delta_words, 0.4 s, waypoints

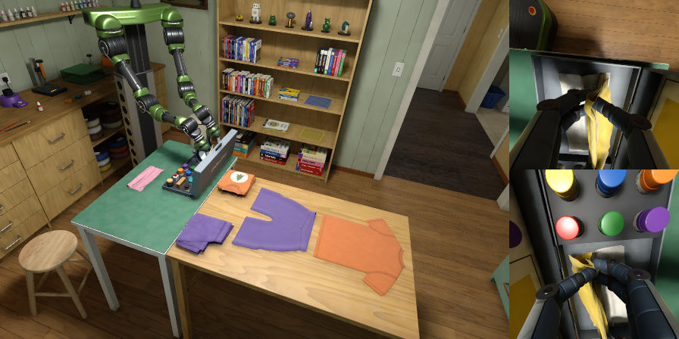R -250 1031 1482, 0 100 0, -94 0 33, 0, tips 0 -5 142, 12 7 145, -12 7 145. L -202 1029 1646, 0 100 0, 94 0 -33, 0, tips 0 4 142, 12 -8 145, -12 -7 145. Base. Camera 1895, 3 58 81, 100 -6 0

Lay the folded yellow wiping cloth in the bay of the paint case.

R left 9 down 12 away 2t500519489i500485493m500484492 L left 12 down 13 away 5t500482489i500516492m500516492 B500500500
